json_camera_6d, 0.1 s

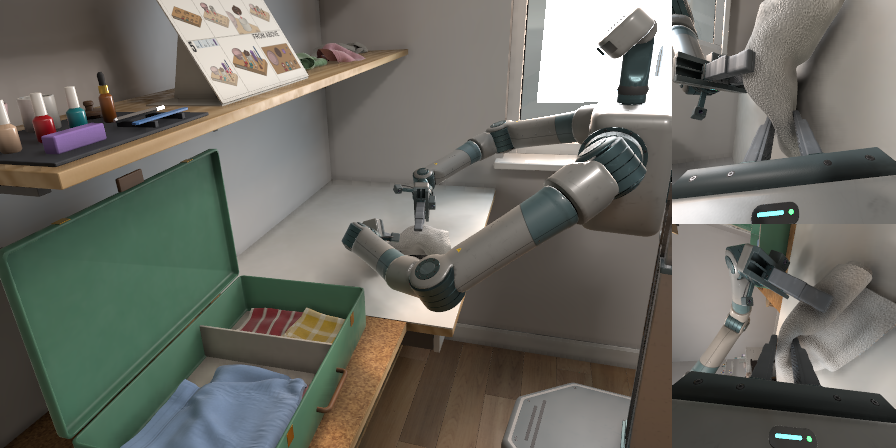R 253 24 1585, -19 67 -72, 13 74 66, 25. L 187 70 1633, 50 13 86, 15 96 -23, 33. Base. Camera 738, -7 -92 -38
{"right": {"position": [0.253, 0.024, 1.585], "rotation": [-0.974, -0.026, 0.227, 0.134, 0.739, 0.660], "gripper": 0.025}, "left": {"position": [0.187, 0.070, 1.633], "rotation": [0.855, -0.244, -0.457, 0.152, 0.961, -0.229], "gripper": 0.033}, "base": [0.000, 0.000, 0.000]}

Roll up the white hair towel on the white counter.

{"right": {"position": [0.252, 0.024, 1.585], "rotation": [-0.974, -0.026, 0.227, 0.134, 0.740, 0.660], "gripper": 0.024}, "left": {"position": [0.187, 0.072, 1.634], "rotation": [0.855, -0.246, -0.457, 0.154, 0.961, -0.229], "gripper": 0.025}, "base": [0.000, 0.000, 0.000]}
